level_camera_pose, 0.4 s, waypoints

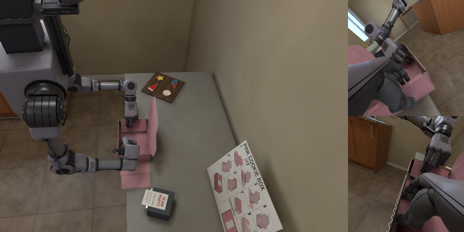R -190 1232 774, -29 96 5, -3 -6 100, 41, tips 15 19 124, 23 75 125, 5 75 125, -11 40 67, -27 38 60. L -171 1193 943, 1 100 -8, -12 8 99, 38, tips 15 -20 124, 23 -74 125, 5 -73 125, -11 -40 66, -27 -38 59. Base. Camera 1252, 6 76 65, 100 -8 0
R453808444471596505497494600041t500500500i500500500m500500500r500500500l500500500 L457798486501600492488508599038t500500500i500500500m500500500r500500500l500500500 B500500500

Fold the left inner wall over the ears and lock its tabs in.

R449808444471596505499494600042t500499500 L455798486501600492490508599037
